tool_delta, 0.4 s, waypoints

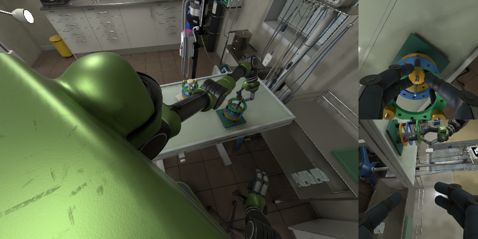R 339 615 103, 46 17 87, 8 -99 15, 49, tips 0 -34 145, 12 33 146, -12 33 146. L 422 645 590, 0 100 0, 71 0 -70, 14, tips 0 17 145, 12 -15 146, -12 -15 146. Base. Head 52 57. Camera 812, 0 84 55, 100 0 0

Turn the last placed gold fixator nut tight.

R500500500t500500500i500500500m500500500 L500499499500500500506t500504500i500496500m500496500 B500500500
